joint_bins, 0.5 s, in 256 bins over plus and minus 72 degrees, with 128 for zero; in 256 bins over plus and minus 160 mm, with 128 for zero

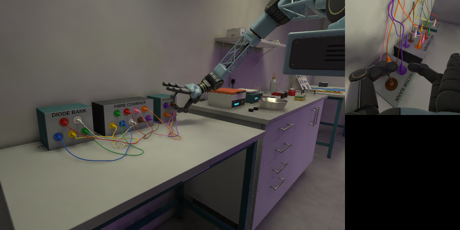R joints 57 76 36 89 -139 -41 30, 788 -164 112, 47 74 -47, 5 51 86, 23, tips 0 -24 158, 30 120 161, 0 23 160, -30 123 158. Torso joints 709. Camera 67 702 330, 62 -74 -24, -76 -65 2

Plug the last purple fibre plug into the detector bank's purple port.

137 110 132 158 131 154 118 39 128 128 128 128 128 128 128 127 128 128 128 128 128
